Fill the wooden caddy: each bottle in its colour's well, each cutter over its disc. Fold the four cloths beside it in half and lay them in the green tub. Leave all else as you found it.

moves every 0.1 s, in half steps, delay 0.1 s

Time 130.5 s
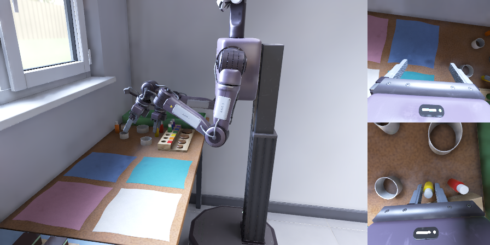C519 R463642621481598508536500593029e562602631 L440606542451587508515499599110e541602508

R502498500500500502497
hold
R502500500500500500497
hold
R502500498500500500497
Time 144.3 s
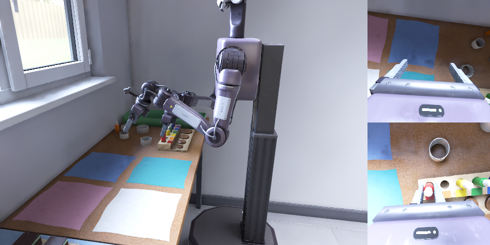C519 R476631579470595506520501598025e555600638 L440606542451587508515499599110e541602508

R502510500
R502510500
R502510500
R502510500
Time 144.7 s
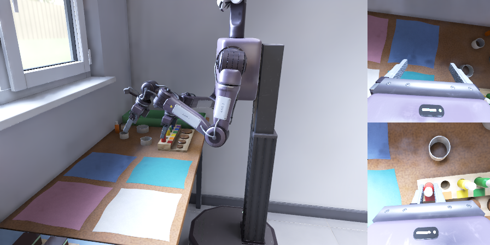C519 R476634579470595506520501598025e556600638 L440606542451587508515499599110e541602508

R502510500
R502510500
R502508500
R502508500
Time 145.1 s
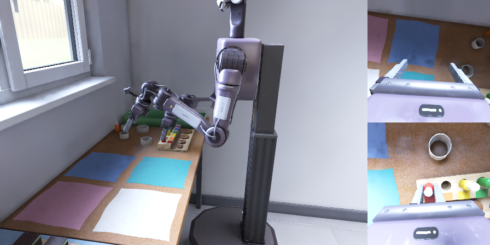C519 R476636579470595506520500598025e556600638 L440606542451587508515499599110e541602508

R504510500
R504510500
R502510500
R502512500
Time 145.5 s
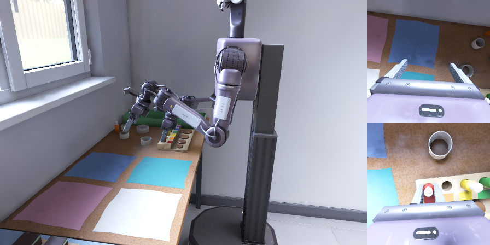C519 R477638579470595506520501598025e557600639 L440606542451587508515499599110e541602508

R502498500
hold
hold
hold
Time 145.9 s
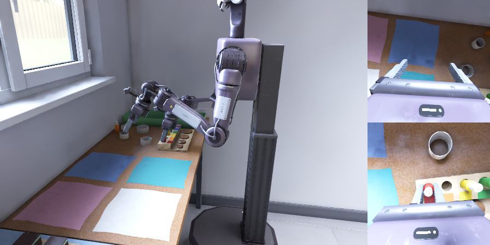C519 R476638579470595506520501598025e557600639 L440606542451587508515499599110e541602508

hold
hold
R502500500500500500513
hold
hold
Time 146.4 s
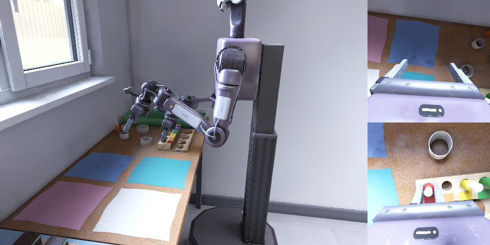C519 R477638579470595506520500598025e557600639 L440606542451587508515499599110e541602508

hold
hold
hold
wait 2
R502476500
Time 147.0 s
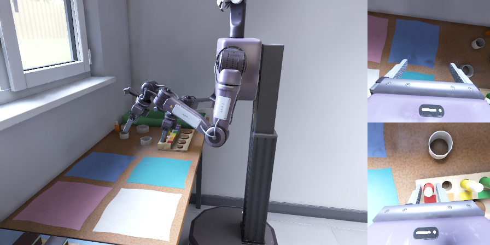C519 R477638579470595506520500598038e557600639 L440606542451587508515499599110e541602508

R500452500
R493438505
R484440514502500502500
R462460532502500504500
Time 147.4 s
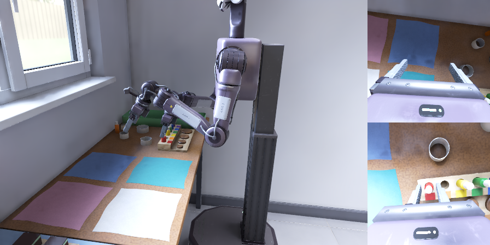C519 R476632579470595506519500598038e555600637 L440606542451587508515499599110e541602508

R440482549501500506500
R431494554501500506500
R431496554503500506500
R433498555
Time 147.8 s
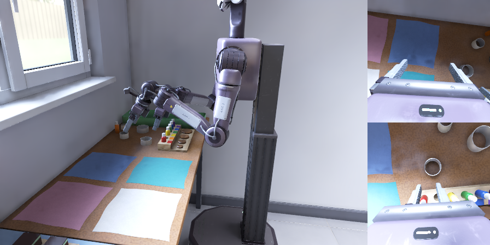C519 R466625587467594506520500598038e552600635 L440606542451587508515499599110e541602508

R433500555
R433502553500498502500
R433502553500498504500
R433502555
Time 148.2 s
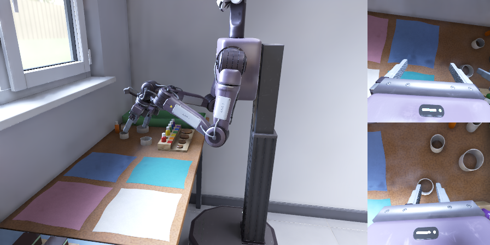C519 R448625600465593507519500598038e547599631 L440606542451587508515499599110e541602508

R435502555502498502500
R433500553502498504500
R433502555
R435502555
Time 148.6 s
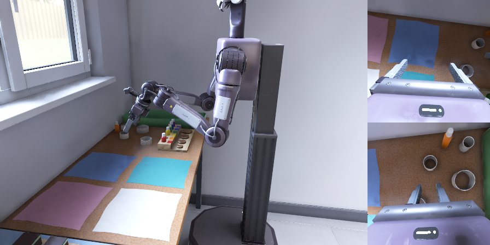C519 R433626612463593507517500598038e539596629 L440606542451587508515499599110e541602508

R435502553500498502500
R433500553502498504500
R433500553
R435500555
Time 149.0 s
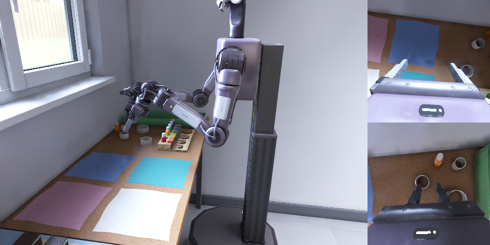C519 R417627623462592507516500599038e528590628 L440606542451587508515499599110e541602508

R438502551500500502500
R451500541
R468498528
R486496514502500502500
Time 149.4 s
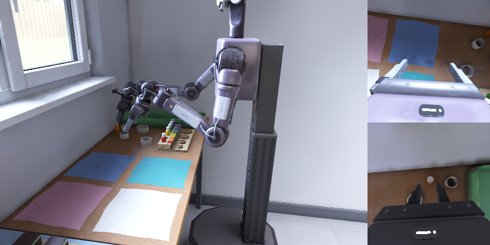C519 R404628634461592506516500599038e516581630 L440606543451587508515499599110e541602508

hold
R502498500500500502500
R502500500
hold
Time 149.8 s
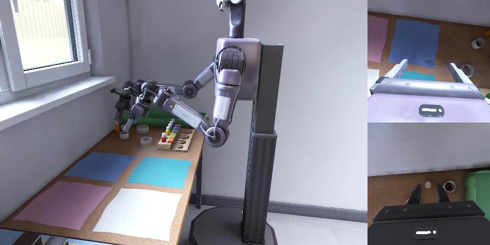C519 R401627636460591507516500599038e514579631 L440606542451587508515499599110e541602508

hold
hold
R498506500
R492518501
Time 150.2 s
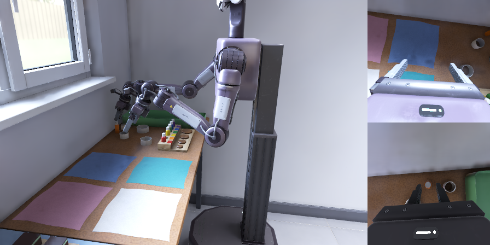C519 R401628636460591507516500599038e515579631 L440606542451587508515499599110e541602508

R490528501
R490534499
R496540498
R502538500
